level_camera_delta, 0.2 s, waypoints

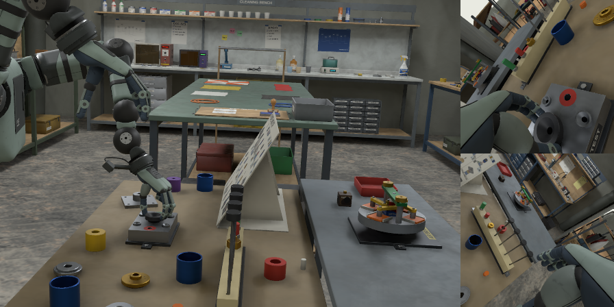R -185 130 879, 0 100 0, 98 0 21, 81, tips 13 -10 103, 18 89 104, 3 90 105, -11 90 102. L -170 448 1320, -1 100 -3, -92 0 39, 40, tips 13 -10 105, 20 -63 105, 5 -63 105, -9 -35 48. Base. Camera 502, 1 21 98, 100 -4 0

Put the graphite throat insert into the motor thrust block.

R500500500500500500500 L500508500499500499486t501483498i499509499m500508498r500500500 B500500500
